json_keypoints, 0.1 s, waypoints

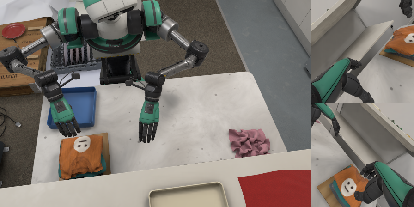R 605 -199 215, 14 5 -99, 93 32 14, 52, tips 15 13 124, 21 80 125, 4 80 125, -12 81 122, -28 83 110. L 650 89 186, 13 -4 -99, -92 36 -14, 96, tips 15 12 123, 21 -106 124, 4 -106 125, -13 -107 122, -28 -104 102. Base. Camera 1094 38 1093, -52 11 -85, 17 98 2
{"right": {"points": [589.1, -204.4, 333.4, 571.6, -210.7, 209.5, 639.0, -187.3, 219.8], "thumb": [14.6, 13.1, 124.3], "index": [21.1, 80.1, 125.4], "middle": [3.7, 80.3, 125.2], "ring": [-12.4, 80.8, 121.7], "little": [-27.5, 82.8, 109.5]}, "left": {"points": [633.7, 93.9, 304.7, 596.0, 109.5, 177.8, 703.2, 68.2, 193.9], "thumb": [15.1, 12.4, 122.8], "index": [21.0, -105.7, 124.2], "middle": [3.7, -106.3, 125.5], "ring": [-12.7, -106.6, 121.7], "little": [-28.3, -104.3, 102.0]}, "base": [0.0, 0.0, 0.000]}

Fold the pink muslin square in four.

{"right": {"points": [589.7, -206.3, 332.8, 572.0, -213.0, 209.0, 639.1, -189.2, 219.0], "thumb": [14.7, 13.6, 124.3], "index": [21.0, 79.9, 125.4], "middle": [3.7, 79.7, 125.2], "ring": [-12.4, 80.7, 121.7], "little": [-27.4, 82.5, 109.4]}, "left": {"points": [632.4, 92.5, 304.8, 596.5, 107.5, 177.3, 703.7, 66.8, 195.1], "thumb": [15.5, 11.9, 122.8], "index": [21.0, -105.7, 124.4], "middle": [3.7, -106.0, 125.5], "ring": [-12.6, -106.6, 121.8], "little": [-28.4, -104.4, 102.0]}, "base": [1.5, 89.2, 0.019]}
